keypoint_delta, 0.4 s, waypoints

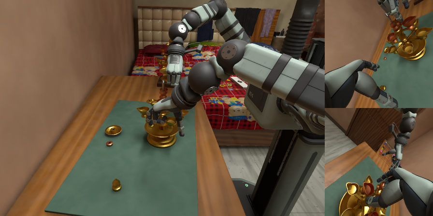R 58 302 674, 1 100 0, -17 0 -98, 31, tips 12 9 105, 13 68 106, 6 37 57, -8 35 50. L 20 334 472, 0 100 0, 83 0 -55, 81, tips 12 10 103, 20 -89 104, 5 -90 105, -8 -34 55. Base. Camera 547, 1 50 87, 100 -2 0

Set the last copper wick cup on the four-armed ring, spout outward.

R488485580524499499514499492t500499500i500501500m500500505r500499505 L500500500t500499500i499500500m500500500r500500500
